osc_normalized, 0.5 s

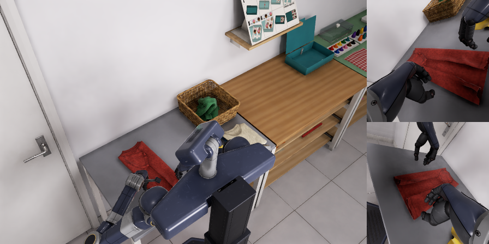R 297 -84 870, -4 7 -100, 80 60 1, 26, tips 15 26 124, 21 67 125, 4 67 125, -12 68 122, -28 70 109. L 376 102 882, -3 -7 -100, -83 56 -2, 26, tips 15 -26 125, 21 -67 126, 4 -68 125, -13 -68 122, -27 -70 109. Base. Camera -525 524 2389, 55 -41 -73, -60 -80 0

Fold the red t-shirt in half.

[-0.032, 0.011, -0.142, 0.044, 0.002, -0.279, 0.46, 0.000, 0.000, 0.000, 0.000, 0.000, 0.000, 0.000, 0.000, 0.000, 0.000, 0.000, 0.000, 0.000, 0.000, 0.000, -0.472, -0.177, -0.194, -0.044, -0.008, 0.375, 0.45, 0.000, 0.000, 0.000, 0.000, 0.000, 0.000, 0.000, 0.000, 0.000, 0.000, 0.000, 0.000, 0.000, 0.000, 0.000, 0.000, 0.000, 0.000]
